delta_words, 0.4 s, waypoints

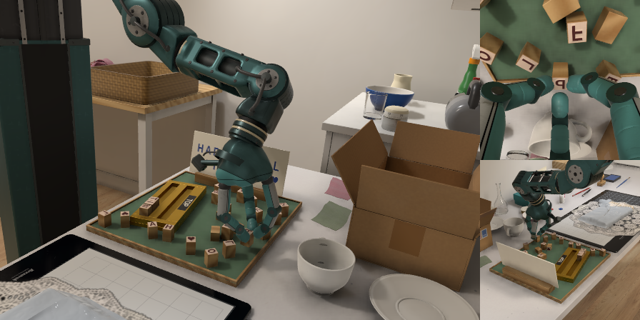R 48 348 599, 21 97 -11, 85 -12 51, 12, tips 0 -16 152, 14 8 152, -8 5 149. Base. Camera 399, 3 35 94, 100 -8 0

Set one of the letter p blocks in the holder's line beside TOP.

R left 29 up 29 away 18 tipaway 5 cw 29 close 12t500506497i492495496m502499499 B500500500
